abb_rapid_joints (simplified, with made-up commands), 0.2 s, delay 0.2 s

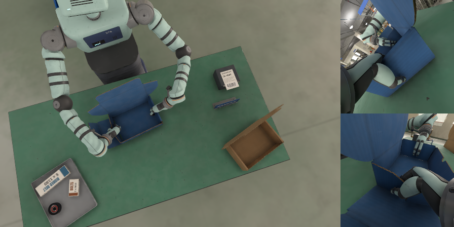R joints 72 32 -47 47 151 -125 -10, 517 -136 28, -58 -7 -82, -4 100 -5, 0, tips 12 33 104, 18 42 105, 3 42 104. L joints 48 39 -26 89 112 -86 -26, 529 117 31, 2 -20 -98, -11 97 -20, 14, tips 15 -26 103, 22 -52 105, 4 -53 104. Torso joints 194. Base. Camera 856 76 1259, -23 9 -97, 37 93 0
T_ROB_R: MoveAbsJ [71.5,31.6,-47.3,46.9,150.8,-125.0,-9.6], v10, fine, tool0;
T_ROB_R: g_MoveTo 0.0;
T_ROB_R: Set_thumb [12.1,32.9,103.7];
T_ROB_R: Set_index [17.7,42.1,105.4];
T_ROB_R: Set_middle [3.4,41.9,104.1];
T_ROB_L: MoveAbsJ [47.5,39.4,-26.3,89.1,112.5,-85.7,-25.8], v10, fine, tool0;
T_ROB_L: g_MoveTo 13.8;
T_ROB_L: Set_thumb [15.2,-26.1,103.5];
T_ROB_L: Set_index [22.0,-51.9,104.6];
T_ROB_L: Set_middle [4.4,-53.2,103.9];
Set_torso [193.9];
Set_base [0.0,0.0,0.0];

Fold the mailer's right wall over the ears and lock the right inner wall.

T_ROB_R: MoveAbsJ [71.6,31.0,-47.8,45.4,151.5,-125.9,-9.5], v30, fine, tool0;
T_ROB_R: g_MoveTo 0.3;
T_ROB_R: Set_thumb [16.8,70.3,79.5];
T_ROB_R: Set_index [14.8,17.2,90.4];
T_ROB_R: Set_middle [4.6,29.0,96.3];
T_ROB_L: MoveAbsJ [51.5,39.6,-30.4,89.5,108.8,-89.8,-18.6], v100, fine, tool0;
T_ROB_L: g_MoveTo 0.0;
T_ROB_L: Set_thumb [17.0,-59.8,84.7];
T_ROB_L: Set_index [16.3,-31.3,95.0];
T_ROB_L: Set_middle [4.1,-44.1,100.2];
Set_base [-0.1,0.0,0.0];
